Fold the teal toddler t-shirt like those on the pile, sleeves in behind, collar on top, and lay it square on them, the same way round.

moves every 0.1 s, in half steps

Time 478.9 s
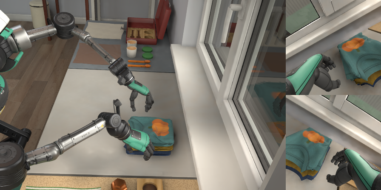C535 R509699439501598519600500497039t515519625i521573626m504573625r487572622l473575609e421645372 L510700503501598481400500495040t515482625i521427626m504426625r487427622l472425609e419629561

R507526504504504501500t500503500i500498500m500499500l500498500 L506528492t500495500
R505516509t501508498i500496499m500497499 L505516488498498499500t500495499i500503499
R503510516t500502500i500499500m500499500 L503510480t500498500i500501500m500501500
R500506521 L501506477
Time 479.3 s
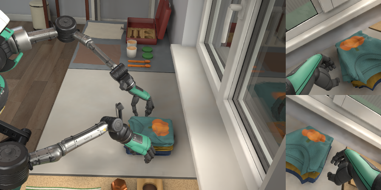C535 R510703441501598521600500496029t516526624i521569625m504571625r487571622l473573609e422647374 L511705501501598479400500494031t515476624i521431625m504429625r487429622l472427609e421632559

R498504521 L499504475i500499500e508496485
R497502520 L499502477e508494485
R499500517 L500500479
R498498515 L499498484
